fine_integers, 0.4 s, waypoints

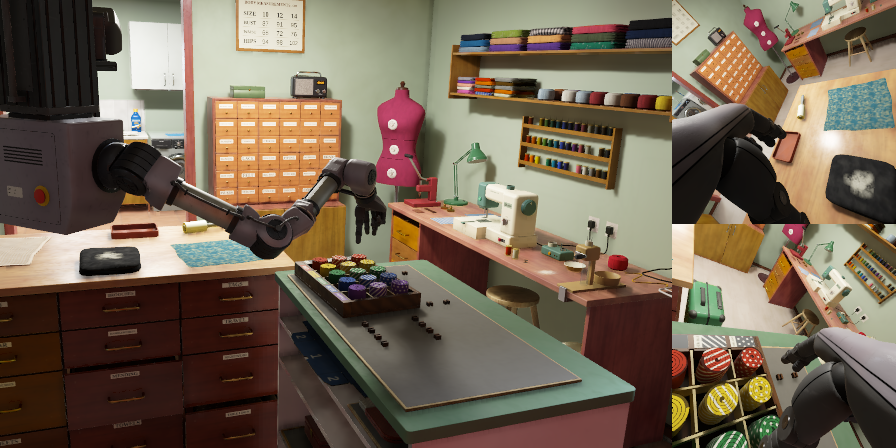R 572 -582 1075, -1 0 -100, 100 6 -1, 96, tips 15 -10 124, 26 104 125, 5 105 126, -11 40 66, -27 38 60. L 416 414 1378, 0 0 -100, -100 0 0, 96, tips 15 12 123, 26 -105 124, 5 -106 125, -16 -106 122, -40 -102 103. Base. Camera -1081 -1236 1545, 88 40 -24, 42 -91 3
57171,-58210,107506,-21507,-22813,41,9600,1476,-1036,12357,2579,10422,12485,500,10516,12568,-1128,3986,6598,-2703,3755,5956,41583,41396,137791,22211,-22210,31,9600,1504,1200,12308,2592,-10544,12443,500,-10620,12530,-1612,-10632,12169,-3972,-10203,10318,0,0,0

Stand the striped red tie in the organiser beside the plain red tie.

53393,-66962,107484,-21546,-22861,-57,9600,1481,-1181,12359,2595,10560,12486,500,10624,12559,-1140,4020,6584,-2705,3754,5964,41584,41404,137794,22217,-22213,6,9600,1502,1195,12310,2592,-10541,12444,500,-10617,12531,-1611,-10632,12169,-3972,-10202,10319,-10,-12,0
